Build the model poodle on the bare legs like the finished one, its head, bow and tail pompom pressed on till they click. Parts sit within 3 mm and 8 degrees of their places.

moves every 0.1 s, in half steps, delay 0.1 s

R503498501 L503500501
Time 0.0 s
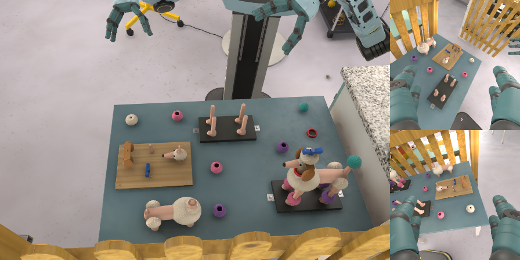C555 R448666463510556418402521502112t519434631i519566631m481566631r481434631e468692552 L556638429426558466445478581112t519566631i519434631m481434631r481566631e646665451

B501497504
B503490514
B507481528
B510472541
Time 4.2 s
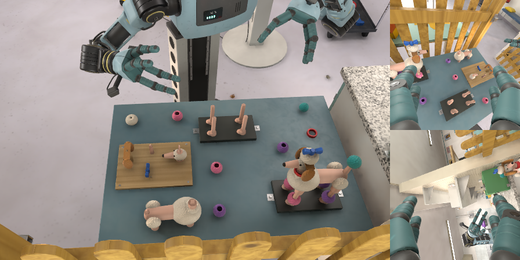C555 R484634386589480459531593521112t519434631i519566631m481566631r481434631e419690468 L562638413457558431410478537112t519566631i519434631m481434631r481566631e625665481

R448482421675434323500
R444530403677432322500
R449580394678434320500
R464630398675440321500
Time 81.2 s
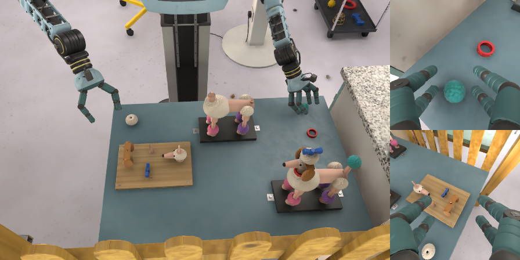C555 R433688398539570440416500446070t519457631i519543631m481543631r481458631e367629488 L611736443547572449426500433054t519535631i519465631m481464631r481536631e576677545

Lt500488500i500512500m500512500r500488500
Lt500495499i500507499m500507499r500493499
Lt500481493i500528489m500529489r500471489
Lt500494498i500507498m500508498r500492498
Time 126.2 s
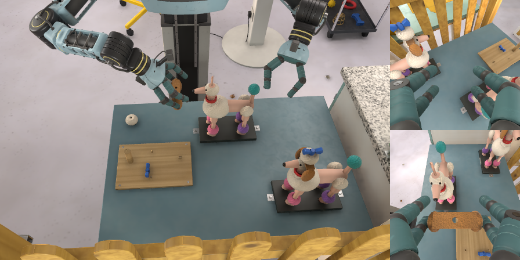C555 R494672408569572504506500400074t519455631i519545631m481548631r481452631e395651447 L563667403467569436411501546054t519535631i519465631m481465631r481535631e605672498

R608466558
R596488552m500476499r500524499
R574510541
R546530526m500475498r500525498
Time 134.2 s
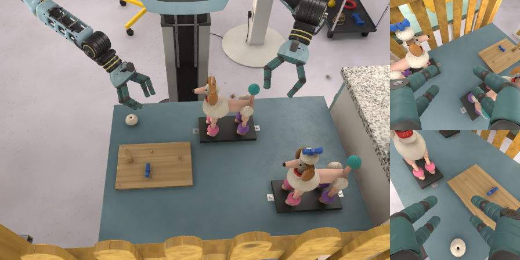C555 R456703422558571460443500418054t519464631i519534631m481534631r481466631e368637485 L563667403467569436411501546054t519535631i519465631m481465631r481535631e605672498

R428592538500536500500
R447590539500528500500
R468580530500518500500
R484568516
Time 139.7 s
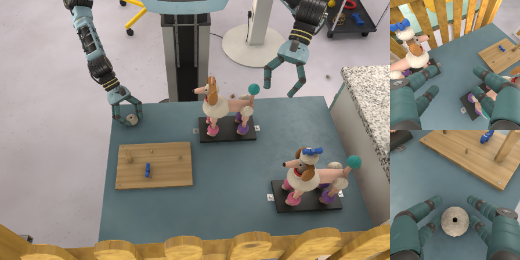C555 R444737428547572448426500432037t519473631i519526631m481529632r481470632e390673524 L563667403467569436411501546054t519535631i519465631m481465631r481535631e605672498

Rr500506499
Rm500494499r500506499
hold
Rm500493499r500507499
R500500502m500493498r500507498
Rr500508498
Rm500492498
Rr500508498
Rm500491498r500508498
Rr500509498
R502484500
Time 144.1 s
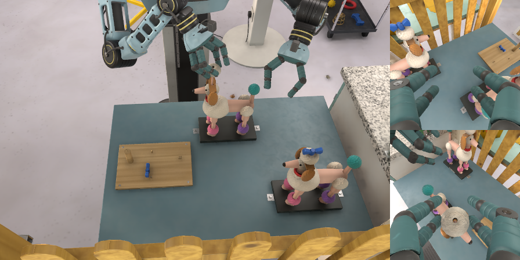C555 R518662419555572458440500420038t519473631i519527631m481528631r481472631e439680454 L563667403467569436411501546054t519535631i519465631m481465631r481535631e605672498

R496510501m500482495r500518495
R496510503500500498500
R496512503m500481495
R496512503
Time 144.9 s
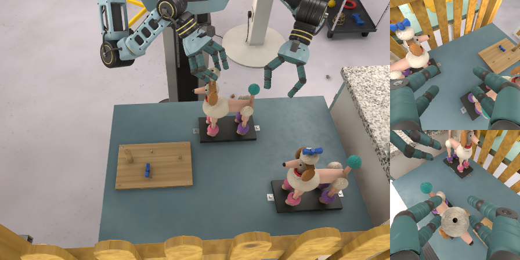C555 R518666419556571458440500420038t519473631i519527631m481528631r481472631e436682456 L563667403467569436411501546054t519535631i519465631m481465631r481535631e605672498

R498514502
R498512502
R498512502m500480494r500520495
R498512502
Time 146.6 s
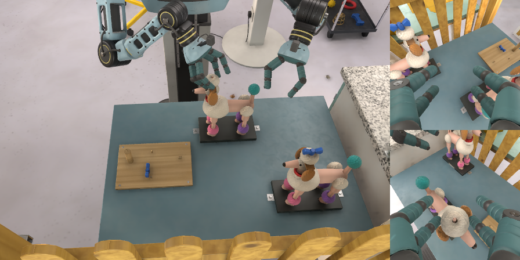C555 R518674419556571458440500420065t519459631i519540631m481530630r481470630e433685460 L563667403467569436411501546054t519535631i519465631m481465631r481535631e605672498

Rm500507501r500493500
R498500500m500508501r500492501
hold
hold
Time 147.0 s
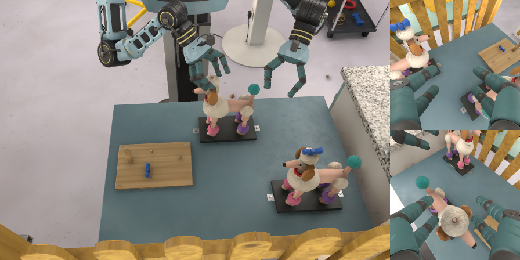C555 R518674419556571458440500420065t519459631i519540631m481537631r481464631e433685460 L563667403467569436411501546054t519535631i519465631m481465631r481535631e605672498

Rr500498500
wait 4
R496498503
hold
hold
R476490517
R454480530
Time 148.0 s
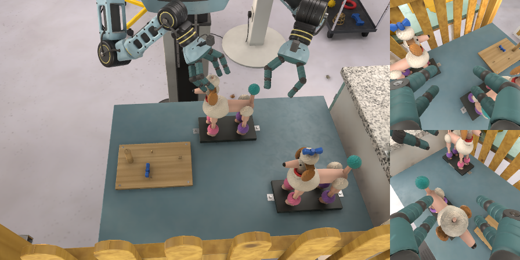C555 R518674418556571458440500420065t519459631i519540631m481540631r481460631e433685460 L563667403467569436411501546054t519535631i519465631m481465631r481535631e605672498

R431478527500498500500e451502512
R417484513500494500500e437500514
R405500482500488500500
R399518455500482500500t500499500i500502500m500502500r500498500
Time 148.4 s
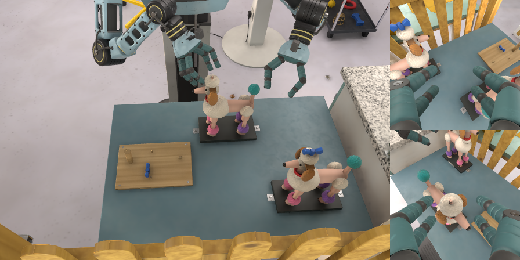C555 R510671422556571458440500420065t519459631i519540631m481540631r481460631e426685463 L563667403467569436411501546054t519535631i519465631m481465631r481535631e605672498

R400534428502474500500
R404548414502470500500
R413558404500468500500
R420564399500468500500
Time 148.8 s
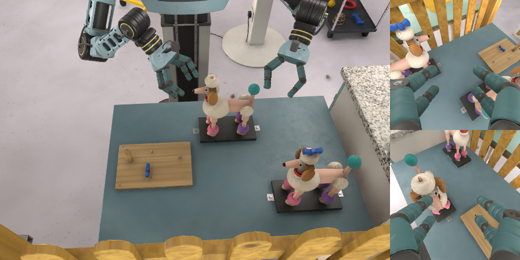C555 R493676412562572468452501412067t519459631i519542631m481541631r481458631e412684467 L563667403467569436411501546054t519535631i519465631m481465631r481535631e605672498

R428570398498468498500
R432574400498466498500
R435580406498468502500
R438586411499468506500
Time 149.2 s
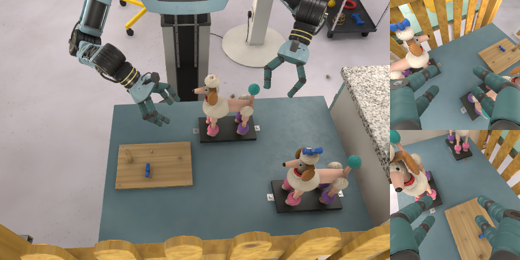C555 R480687395567571481470502404067t519458631i519542631m481542631r481458631e407681465 L563667403467569436411501546054t519535631i519465631m481465631r481535631e605672498

R443594421498468514500
R446602428497468521500
R452610442497472527500
R460612455500476528500
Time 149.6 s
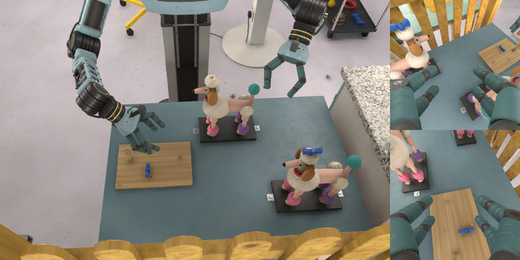C555 R471700383567574492487501401067t519458631i519542631m481542631r481458631e410676456 L563667403467569436411501546054t519535631i519465631m481465631r481535631e605672498

R475602475499484524500
R489584489498490518500
R496554499
hold
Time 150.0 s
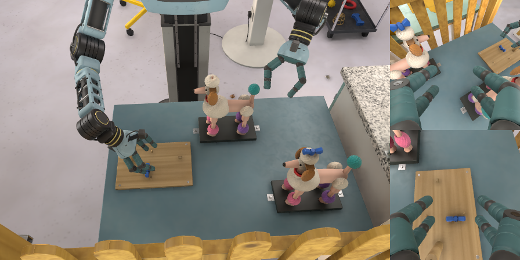C555 R465718375558582500500500400067t519458631i519542631m481542631r481458631e415672450 L563667403467569436411501546054t519535631i519465631m481465631r481535631e605672498

hold
hold
hold
hold
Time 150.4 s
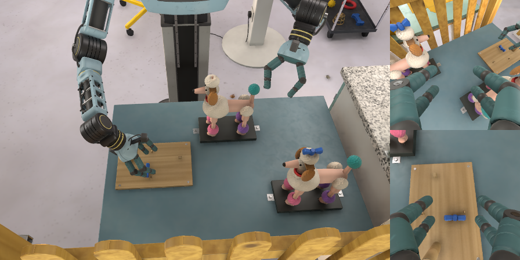C555 R465723375555584500501499400067t519458631i519542631m481542631r481458631e416672449 L563667403467569436411501546054t519535631i519465631m481465631r481535631e605672498

hold
hold
R500498502
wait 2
R500526502502500500500
R502552502
R502568502502498500500
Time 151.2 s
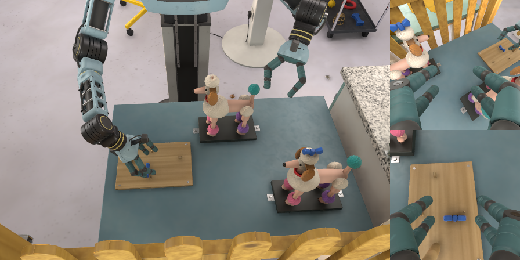C555 R465726375555584500501500400067t519458631i519542631m481542631r481458631e417672449 L563667403467569436411501546054t519535631i519465631m481465631r481535631e605672498

R500564502
R498542502
R498520502
hold
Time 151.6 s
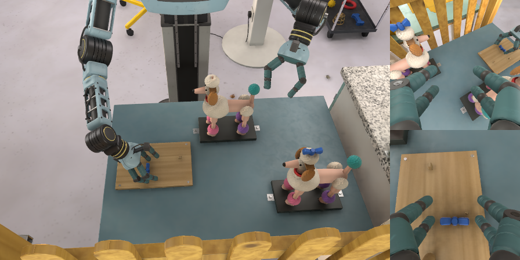C555 R465735375555583502502501400067t519458631i519542631m481542631r481458631e421672448 L563667403467569436411501546054t519535631i519465631m481465631r481535631e605672498

Rt500505500i500494500m500494500r500506500
Rt500511500i500488500m500488500r500512500
Rt500512500i500488500r500512500
Rt500511500i500489500m500489500r500511500
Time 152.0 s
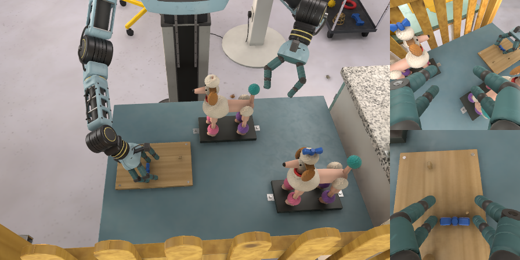C555 R465736375555584501502501400054t519465631i519535631m481535631r481465631e422672448 L563667403467569436411501546054t519535631i519465631m481465631r481535631e605672498

Rt500511497i500483496m500482496r500518496
Rt500524491i500462485m500460484r500540484
Rt500534482i500450467m500445465r500555465
Rt500493503i500510503m500495500r500505500
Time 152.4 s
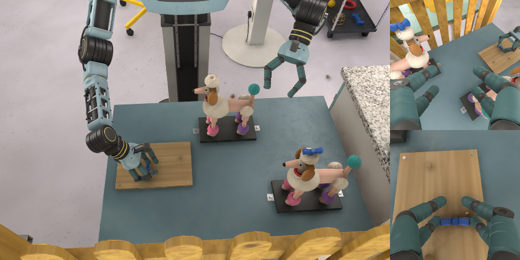C555 R465736375555584501502501400007t519486626i519509625m481531631r481469631e422672448 L563667403467569436411501546054t519535631i519465631m481465631r481535631e605672498

Ri500525510m500495500r500505500
Ri500526510m500494500r500506500
Rm500492499r500508499
Rt500498500i500506501m500491499r500509499
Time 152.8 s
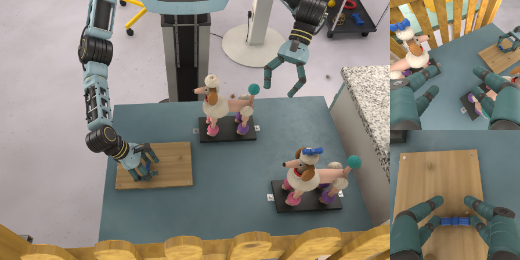C555 R465735375555584501502500400033t519474631i519523630m481532632r481468632e422672448 L563667403467569436411501546054t519535631i519465631m481465631r481535631e605672498

Rm500490499r500510499
Rm500489498r500511498
Rm500488498r500512498
R500498502m500487498r500513498 L498496502
R500490502m500486498r500514498e502488500 L498488502e500488498
R498476502m500485497r500515498e502474500 L498474502e500474498
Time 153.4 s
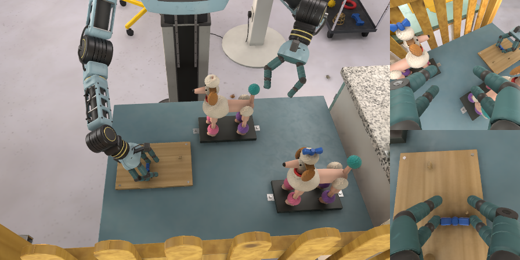C555 R465735375555584501502501400037t519473631i519527631m481531632r481468632e422672448 L563667403467569436411501546054t519535631i519465631m481465631r481535631e605672498

R498458502m500484497r500516497e500458500 L498458502e500460498
R499444504r500517497e498450500 L499444504e501450496
R499436504m500483496r500518496e496448501 L499436504e503444494
R499438504m500482496e498448500 L500438502e503444494
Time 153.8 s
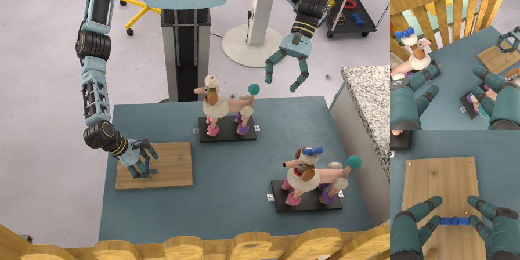C555 R465728375555584501502500400037t519473631i519527631m481531632r481469632e421667448 L563660403467569436411501546054t519535631i519465631m481465631r481535631e605666498

R498442502m500481496r500519496e500446498 L500444502e501446496
R500448502m500480495r500520495e504446497 L500450502e500448498
R500448502m500479495r500521495e504446497 L498448502e500448498
R498446502e504446497 L498446502e500448498
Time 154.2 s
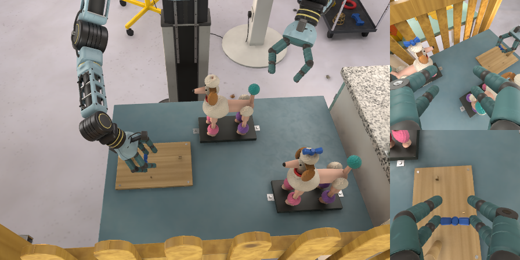C555 R465719375555584501502501400037t519473631i519527631m481531632r481469632e421658448 L563651403467569436411501546054t519535631i519465631m481465631r481535631e605657497

R498446502m500478494r500522494e502446498 L498444502e499446496
R498448502m500477494r500523494e504446497 L498448502e500448498
R498448502m500476493r500524493e504446497 L498450502e500448498
R498448502e504446497 L498450502e498448500
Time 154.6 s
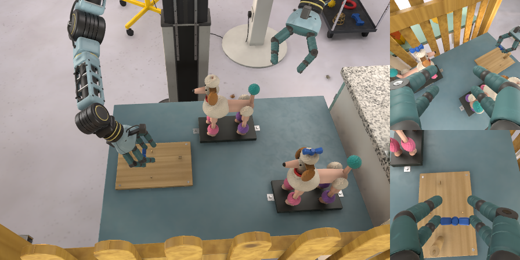C555 R465710375555584501502500400037t519473631i519527631m481531632r481469632e421650448 L563642403467569436411501546054t519535631i519465631m481465631r481535631e605648497

R500446502m500475492r500525492e502446498 L498446502e500446498
R500448502m500474492r500526492e502446498 L498448502e500448498
R498450502m500473492e502448498 L498450502e500450498
R498450502r500527491e504448497 L498450502e498450498
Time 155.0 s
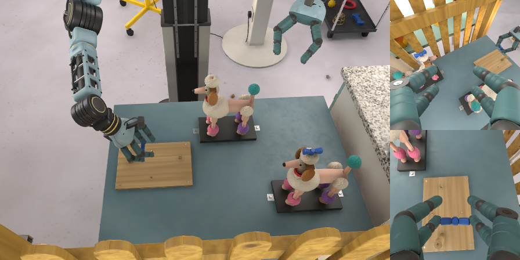C555 R466702375555584501502500400037t519473631i519527631m481531632r481469632e421641448 L563633403467569436411501546054t519535631i519465631m481465631r481535631e605640497

R498456502m500472491r500528491e506448497 L498456502e496452503
R499466504m500471491e508452497 L499466504e497458506
R499480504m500471490r500529490 L499480504
Rm500470490
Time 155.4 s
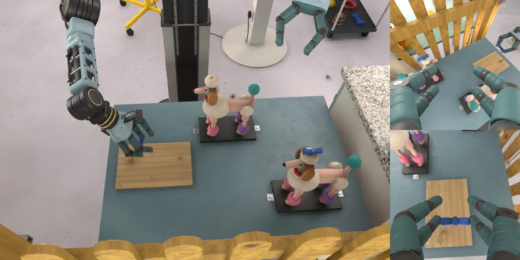C555 R465695375555584501502501400037t519473631i519527631m481531632r481469632e421633448 L563627403467569436411501546054t519535631i519465631m481465631r481535631e605632498

R500496502m500469489r500530489
Rr500531489
Rm500468489
Rm500467488r500532488
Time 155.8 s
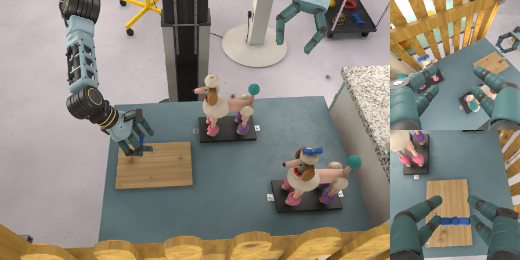C555 R465695375555584501502501400037t519473631i519527631m481531632r481470632e422631448 L563626403467569436411501546054t519535631i519465631m481465631r481535631e605630498

hold
Rm500466487r500533487
Rm500465487r500534487e493492495
Rm500465486
R499482504500502500500m500464486r500535486e478490499
R501458506500504500500m500463485e469492506
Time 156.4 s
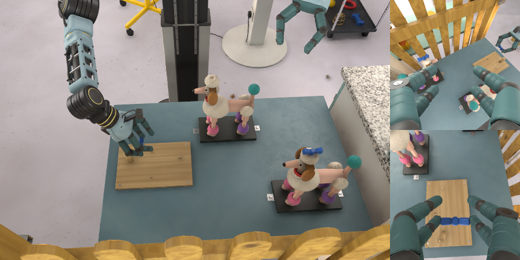C555 R466694375555584501502500400037t519473631i519527631m481531632r481470632e421630447 L563626403467569436411501546054t519535631i519465631m481465631r481535631e605631498

R510436513500514500500r500536486
R521422523500524500500m500462484r500536485
R533420534500538500500r500537485
R544422545500550500500m500461484r500537484
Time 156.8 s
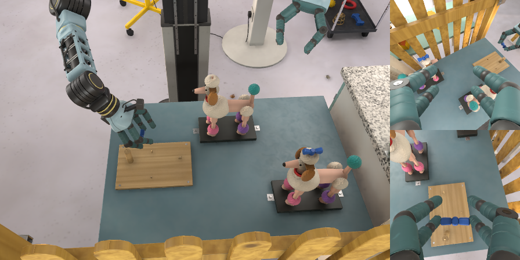C555 R468684377554584496492500400037t519473631i519527631m481531632r481470632e414631450 L563626403467569436411501546054t519535631i519465631m481465631r481535631e605630498

R553430550500560498500r500538484
R560436555500564498500m500460483
R562444558502564498500
R566448560502564498500r500539484
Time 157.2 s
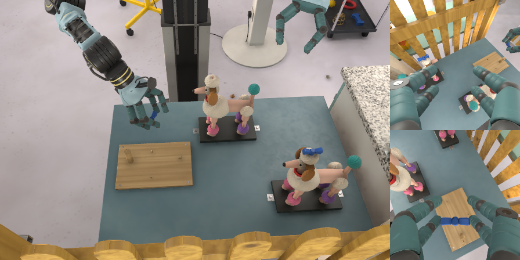C555 R476673384549584478460499408037t519473631i519527631m481530632r481470632e407635458 L563626403467569436411501546054t519535631i519465631m481465631r481535631e605630498

R568454560500566498500m500459482r500539483
R570458559500566498500r500540483
R571462561500566498500m500458482
R573464561500566498500
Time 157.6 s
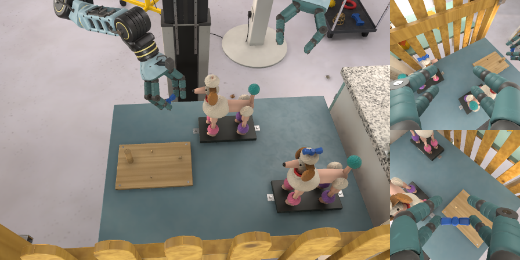C555 R486667392539584464433500426037t519473631i519527631m481530632r481470632e411640463 L563626403467569436411501546054t519535631i519465631m481465631r481535631e605630498

R573468563500566498500r500541482
R573470563500566498500
R575474565500566498500
R577478565500564500500
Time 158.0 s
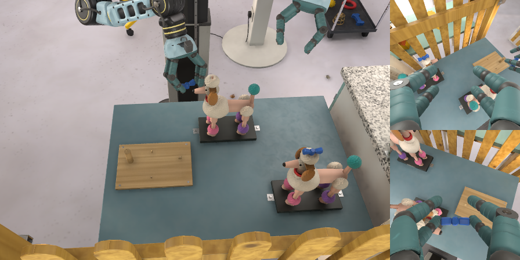C555 R500661403522584451408501461037t519473631i519527631m481530632r481470632e425645465 L563626403467569436411501546054t519535631i519465631m481465631r481535631e605630498

R575484565498556500500e610502508
R571492563498542500500e592496510
R555506551498528500500
R537520536
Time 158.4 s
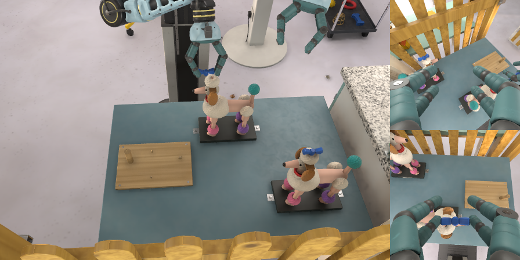C555 R512659414505584446400500490037t519473631i519527631m481530632r481470632e443647467 L564626403467569436411501546054t519535631i519465631m481465631r481535631e605630498

R519524520
hold
hold
hold
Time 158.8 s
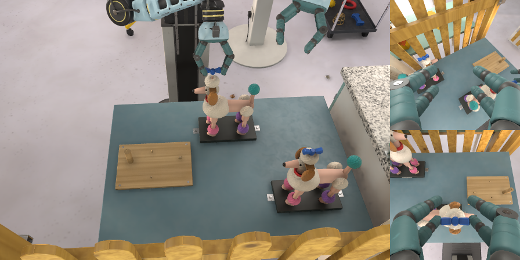C555 R516662417503584445400500494037t519473631i519527631m481530632r481470632e448647469 L563626403467569436411501546054t519535631i519465631m481465631r481535631e605630498

hold
hold
L498498502
hold
R496500503
hold
R496500503
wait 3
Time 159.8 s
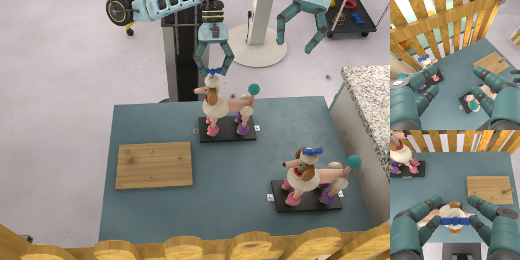C555 R516663417503584446400500494037t519473631i519527631m481530632r481470632e447647469 L564626403467569436411501546054t519535631i519465631m481465631r481535631e605630498

R498502500
R498508500500500498500
R496510501
R496512501
R498510502
